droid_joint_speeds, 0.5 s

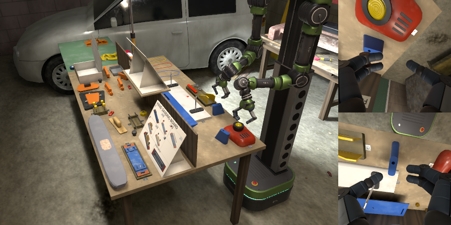R joints -28 -14 104 -39 -98 -80, 357 -152 127, 1 0 -100, -26 96 0, 45, tips 0 -32 129, 12 31 131, -12 31 131. L joints -18 -6 100 -37 -111 -49, 420 196 144, 22 7 -97, -45 89 -3, 45, tips 0 32 129, 12 -30 131, -12 -30 131. Torso joints 838. Base. Camera 1398 1345 1154, -33 -77 -54, -92 40 -1

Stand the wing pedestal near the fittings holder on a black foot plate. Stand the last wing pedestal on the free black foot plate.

[0.05, 0.17, -0.42, 0.08, 0.00, 0.42, 0.64, 0.000, 0.000, 0.000, 0.000, 0.000, 0.000, 0.000, 0.000, 0.000, 0.11, 0.07, -0.11, 0.46, 0.01, 0.68, 0.64, 0.000, 0.000, 0.000, 0.000, 0.000, 0.000, 0.000, 0.000, 0.000, 0.000, 0.000, 0.000, 0.000]
